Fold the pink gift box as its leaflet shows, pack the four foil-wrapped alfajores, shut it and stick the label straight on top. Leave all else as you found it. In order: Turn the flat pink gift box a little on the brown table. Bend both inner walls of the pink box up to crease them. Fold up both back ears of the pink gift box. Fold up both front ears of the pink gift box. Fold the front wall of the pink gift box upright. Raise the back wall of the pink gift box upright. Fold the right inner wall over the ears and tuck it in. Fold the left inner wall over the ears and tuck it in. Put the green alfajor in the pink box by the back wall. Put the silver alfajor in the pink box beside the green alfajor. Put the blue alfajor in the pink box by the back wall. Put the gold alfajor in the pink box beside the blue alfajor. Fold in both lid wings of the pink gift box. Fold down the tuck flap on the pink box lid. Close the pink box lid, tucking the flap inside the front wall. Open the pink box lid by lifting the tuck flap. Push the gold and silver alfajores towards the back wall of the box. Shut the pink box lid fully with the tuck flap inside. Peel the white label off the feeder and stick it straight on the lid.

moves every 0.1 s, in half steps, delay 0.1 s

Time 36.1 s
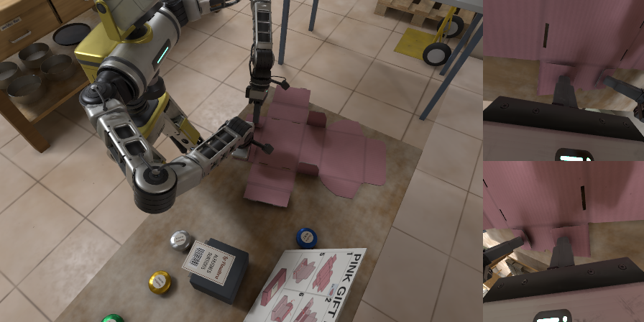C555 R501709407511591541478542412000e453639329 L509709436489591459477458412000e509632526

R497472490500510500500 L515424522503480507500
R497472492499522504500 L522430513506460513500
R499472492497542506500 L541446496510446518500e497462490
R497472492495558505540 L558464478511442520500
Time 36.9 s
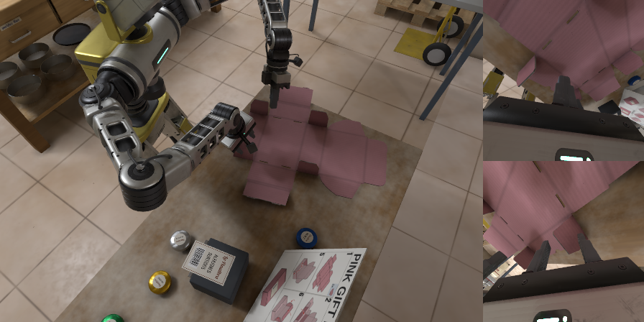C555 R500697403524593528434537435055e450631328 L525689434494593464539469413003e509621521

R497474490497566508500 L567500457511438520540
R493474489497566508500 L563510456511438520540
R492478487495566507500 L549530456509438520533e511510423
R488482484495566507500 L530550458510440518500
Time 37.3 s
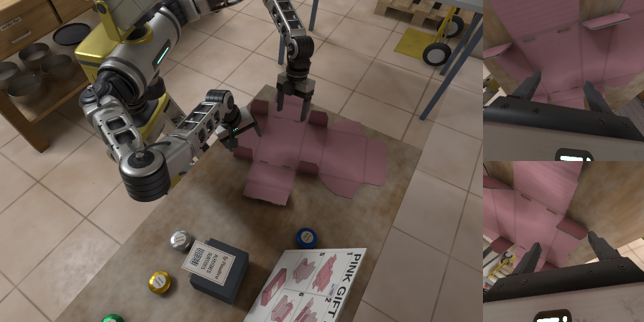C555 R499691401529595512409531473090e452625330 L539689425495595471578486439083e512621505

R484490482497566506500 L511564463508450515500
R482498481497562506500 L498566469507462511500
R488502488497540504500 L496542483503478507500
L499514496502492502500
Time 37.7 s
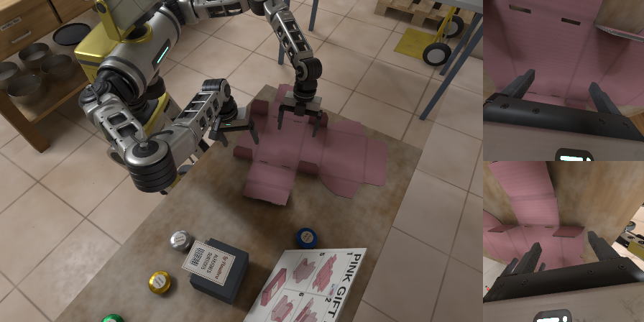C555 R497689397527596498405527513090e455622333 L542700417493596474595498469105e514626491

hold
R500500500
R500504500 L500504498
R504522503500502500500 L503526496500504500500
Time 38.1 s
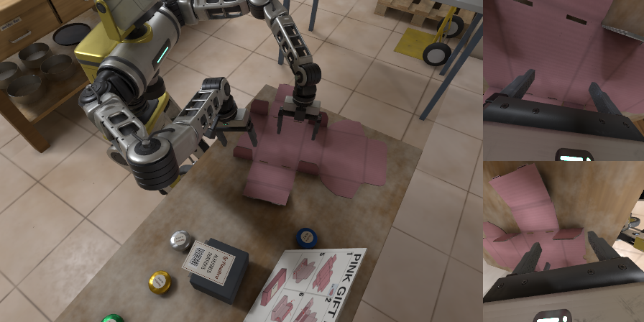C555 R495689396526596494407526524090e456622334 L542704416493597475597501475105e514627490

R505542505500504500500 L505548493500508500500
R507552507500504500500e520520513 L503548490
R509550505500504500500 L501534492
R518526501 L496524497
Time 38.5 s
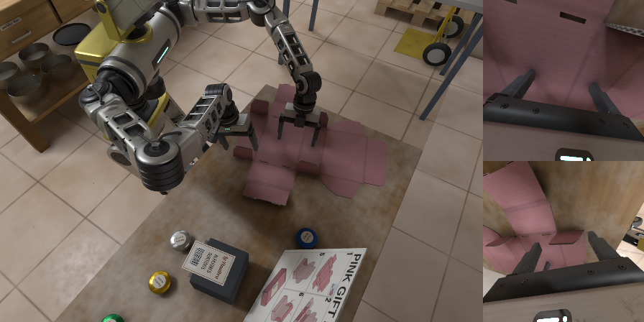C555 R496697397525596493407526526090e459625335 L543710414493597475596500472105e514632487

R529502492 L496524497
R534478489
R536464489
R546462486
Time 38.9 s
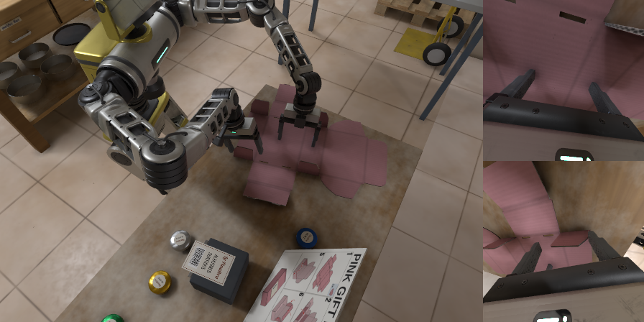C555 R501698397525597493407526526091e460626336 L543711414493597475596500472105e514633487

R555468485
R559476482
R559486482
R555498482
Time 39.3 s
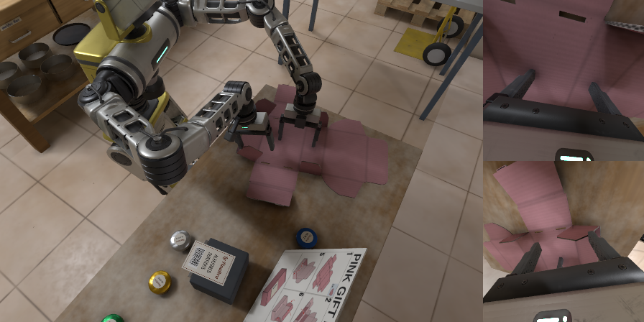C555 R510691394524597493407525527091e460624337 L543711414493597475596500472105e514633486

R542504486
R494498499
R445488516e483482490
R426492538e492478499
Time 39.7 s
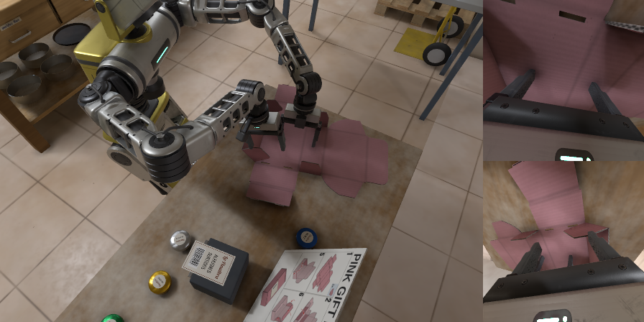C555 R516689392524597493407525527091e461623338 L543711414493597475596500472105e514633487

R430510555499500496500
R444528567
R460540569498500498500
R489552567
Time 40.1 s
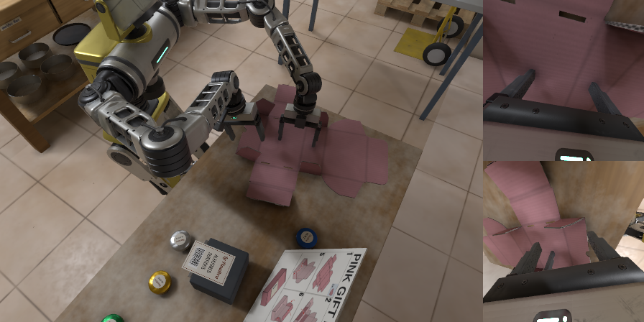C555 R500690404527596492408528527090e463621341 L543711414493597475596500472105e514633487

R512556560500500498500
R515538536
R506514513
hold
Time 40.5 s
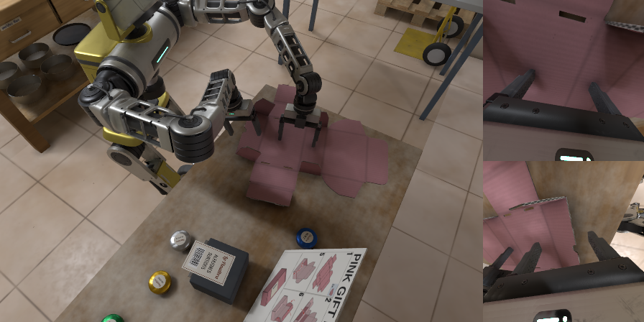C555 R499700415528596492408529526090e473626352 L543711414493597475596500472105e514633487

hold
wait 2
R504502499
R505502497
hold
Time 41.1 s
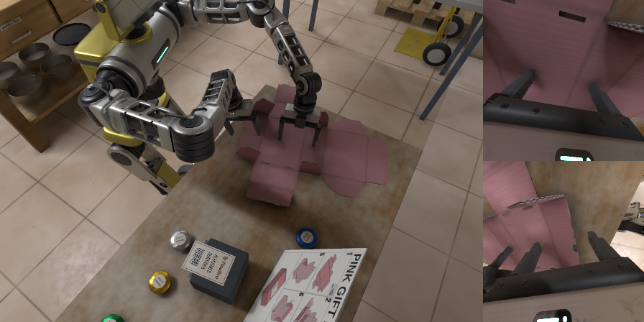C555 R500700416528596492408529526090e473626352 L543711414493597475596500472105e514633487

hold
hold
R520516491500496500500
R537530483500494500500
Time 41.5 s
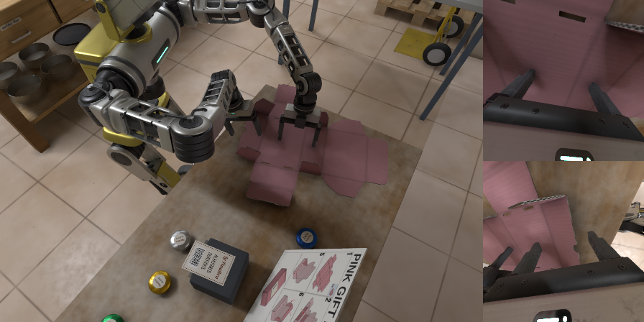C555 R500700416528596492408530526090e473627352 L543711414493597475596500472105e514633487

R538526485
R532510490502498500500
R525494495508498501500
R525482495516496502500
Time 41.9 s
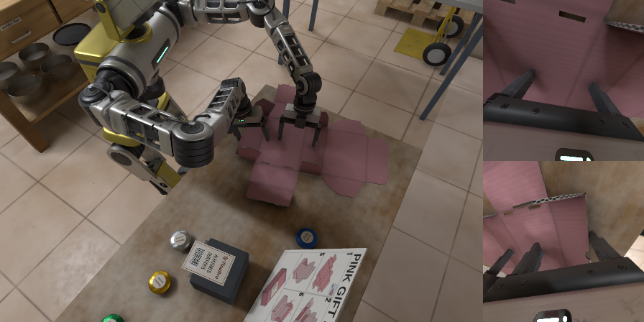C555 R507704413528596494407529524091e473629351 L543711414493597475596500472105e514633487

R529478496523494505500
R529478494527494506500e471502462
R523484497529496506500
R514490500529496510473
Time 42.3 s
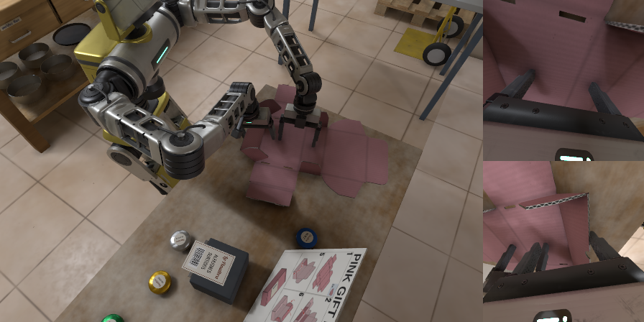C555 R511700413524597509405521524091e468630344 L543711414493597475596500472105e514633487

R508496503527496512500
R507500505523498511460
R507506505517500510474
R508508503511500510468
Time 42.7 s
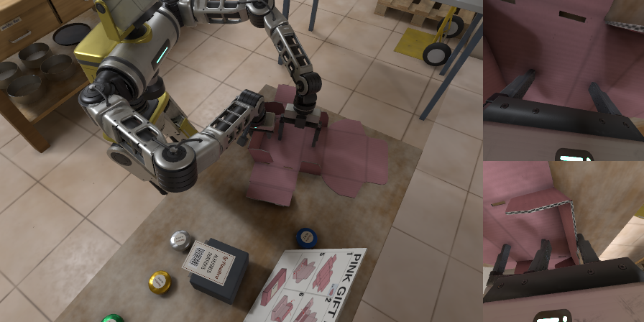C555 R512699414515594529403507525039e464634339 L543711414493597475596500472105e514633487

R505512505505500509500
R501514504503500508482
R502510502
R502510500
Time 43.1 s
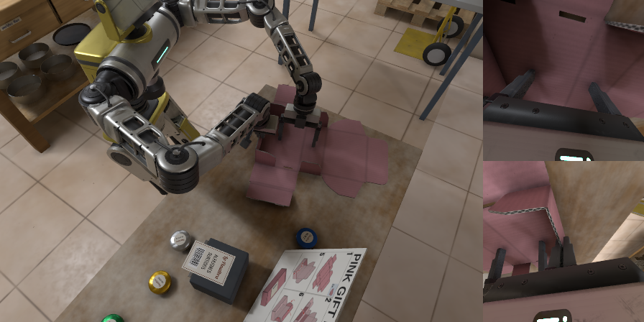C555 R513700414509594533403501525003e465637340 L543711414493597475596500472105e514633487

R502512500
R502514500
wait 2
L523494511507500491500
L551470527517498482500
L577468543517496478500
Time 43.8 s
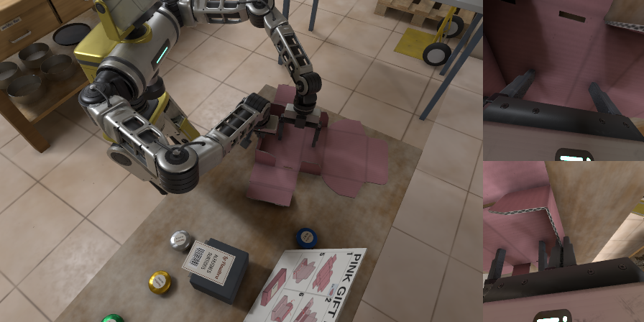C555 R513700414509594533403501526003e465637340 L543711414493597475596500472105e514632486

L579486558517496478500
L566500574519496478500e500480512
L545502581517496480500e501476533
L520500559510496487500e503486539
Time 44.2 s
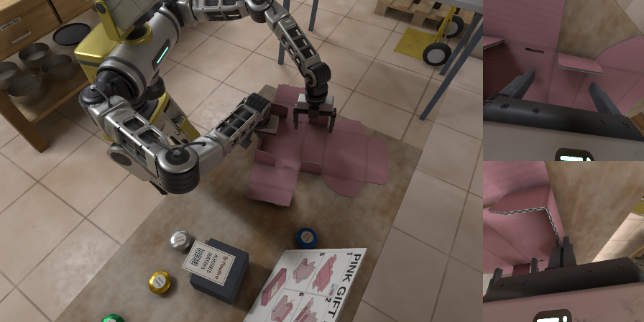C555 R513700414509594533403500526003e465637340 L560706427511599491596487474105e513628487

L500502530e502496529
L484498512502500502500
L475492509503500507500
L468480510504500515500
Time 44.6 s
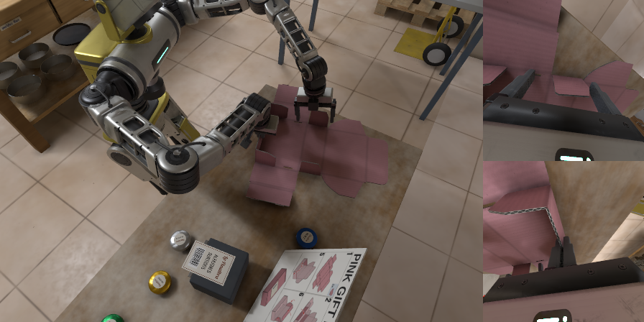C555 R513700414509594533403500526003e465637340 L561706436516599496595483475105e514625493

L464470509507500523500
L462462509510500532500
L461462507509502536500
L456470508506502529500
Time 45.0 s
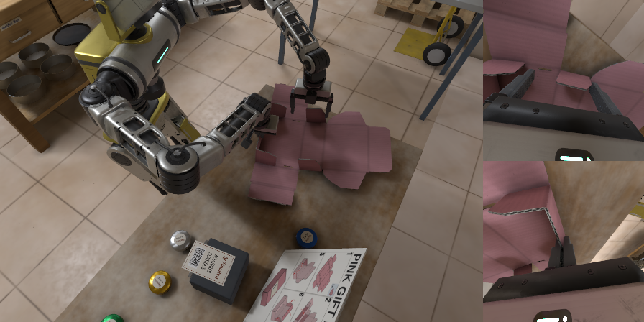C555 R512700415508594533403500523003e465637340 L555699438503600500597497475106e513622494

L454480510504500517500
L452488509
L450496509
L450504509
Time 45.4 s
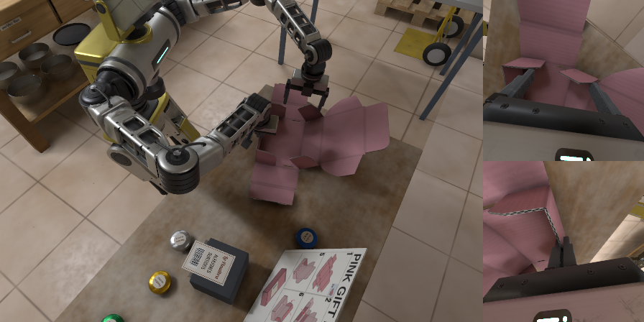C555 R512700415508594534403500523003e465637340 L548692439493600502596507475106e512619496

L452508511
L456514512
L464518509499500504500
L475520507500500502500
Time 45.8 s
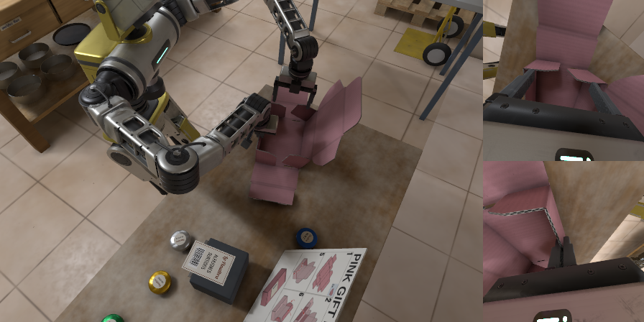C555 R512700415508594533403500523003e465637340 L538691441493600502596507475106e511616502

L483522506500500500486
L492526503500500498500
L496528499500500498482
L500530498498500498500
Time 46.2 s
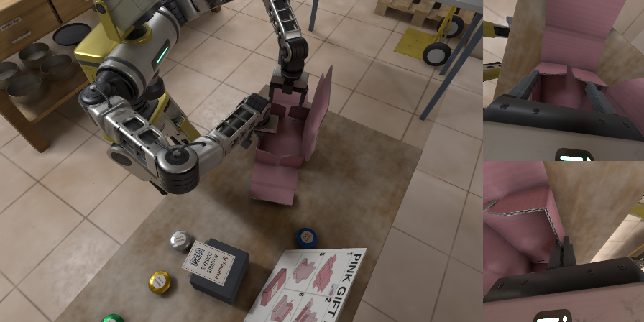C555 R512700415508594533403500523003e465637340 L534693442496600501597504475091e511615505

L500526498499500496500e501500496
hold
L500526500
hold
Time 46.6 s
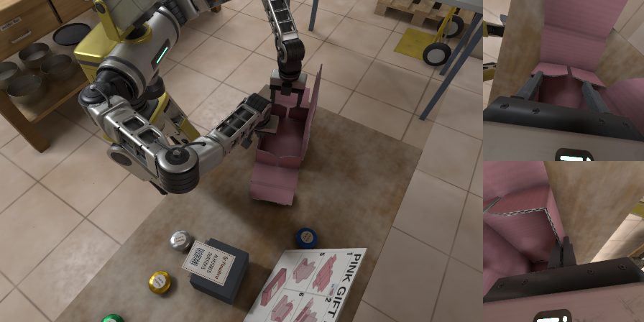C555 R513700415508594534403500524003e465637340 L534694442500600500597500474076e510614504

hold
R502510498500504500519
R501500496500502500500
R498462486500498498500
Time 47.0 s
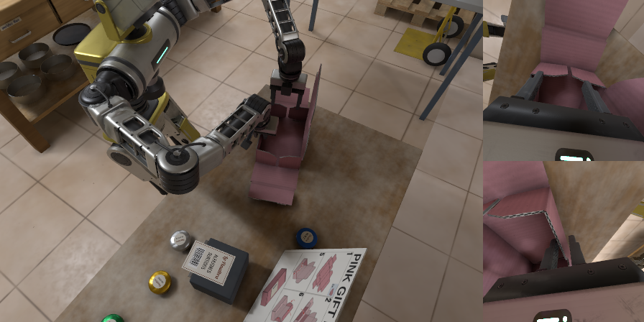C555 R512701414508594533403500524022e465637340 L534694442499600500597501474075e510614504

R497430467499490494500
R498430443498470486500
R502448426499452480478
R508470414499444478500
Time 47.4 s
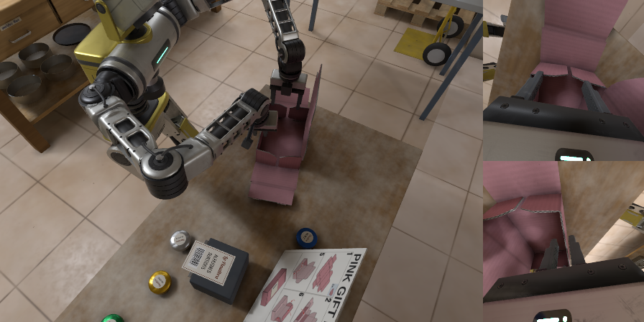C555 R512688406511593534401508509022e459633335 L534694442500600500597500474076e510614504

R511488407499442476500e447506462
R512498403497442475500
R512498403497442475500
R512500403497442475500
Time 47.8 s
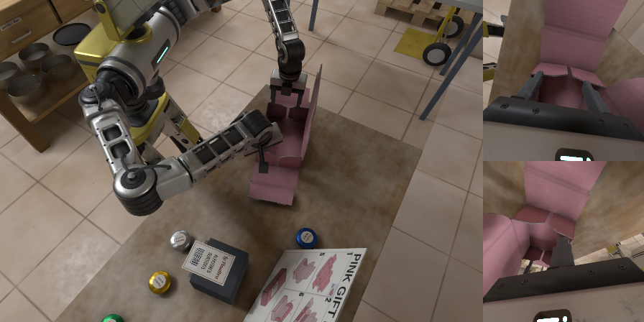C555 R513685386512592538409526468000e447634326 L534694442500600500597500474076e510614504

R510502402500442474500
R503512406500442474500
R497526407497442475500
R494538410495442475500
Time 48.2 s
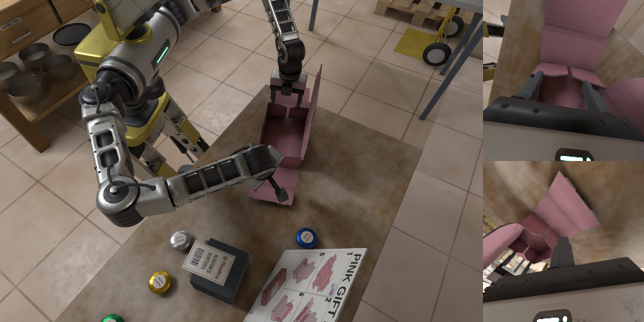C555 R514686365513589543436541434000e439638322 L534694442500600501597500474076e510614504

R493548420497444475500
R495568449498460484500
R499580480499478492500e502520502
R503556496499492496500
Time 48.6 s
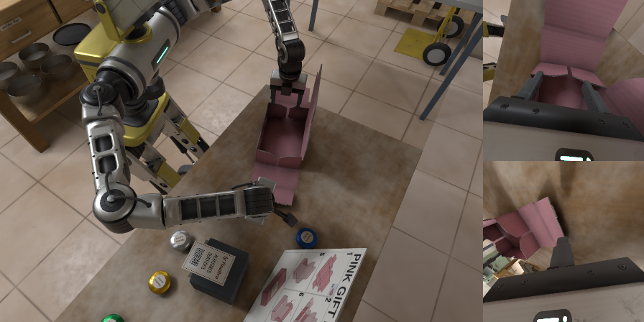C555 R512698351511588546468547418000e435644320 L534694442500600501597500474076e510614504

R504522499
R502504500
hold
R502502500
